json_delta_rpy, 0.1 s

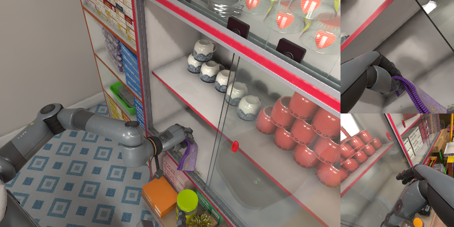R 367 -335 968, 85 21 -48, 15 -98 -15, 96, tips 17 -13 122, 29 106 124, 6 107 125, -18 107 121. L 625 -100 824, 58 -13 -80, -78 19 -60, 1, tips 16 -42 124, 24 -58 126, 6 -59 125, -13 -52 121. Camera 163 -406 1569, 52 44 -73, 64 -77 0

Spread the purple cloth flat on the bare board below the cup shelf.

{"left": {"position": {"x": 18.4, "y": -9.6, "z": -1.7}, "rotation": {"roll": 0.2, "pitch": 0.3, "yaw": 0.0}, "grip": 0.00}}
